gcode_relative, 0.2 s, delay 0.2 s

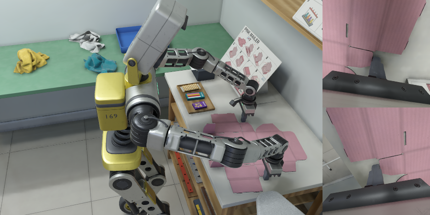R 565 -190 12, 0 -1 -100, 2 100 -1, 0. L 572 174 12, 0 1 -100, 2 100 1, 0. Base. Camera 33 -965 1121, 7 75 -66, 100 -9 0

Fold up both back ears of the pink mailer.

T1 G91 G1 X0.2 Y0.5 Z5.0 A0.0 B0.0 C0.0 S0.4
T2 G91 G1 X-0.7 Y-1.2 Z5.0
